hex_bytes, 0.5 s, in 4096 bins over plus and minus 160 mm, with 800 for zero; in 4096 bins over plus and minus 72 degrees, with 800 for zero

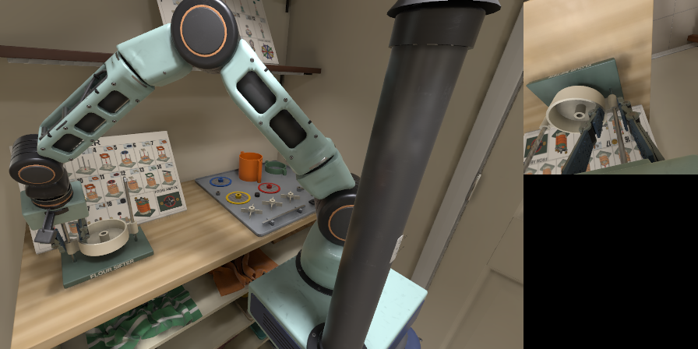R -444 417 483, -27 90 34, -79 0 -61, 30. Base. Camera 499, 2 40 92, 100 -6 0

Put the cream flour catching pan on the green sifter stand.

89C7F89367FC806803FF8800800800
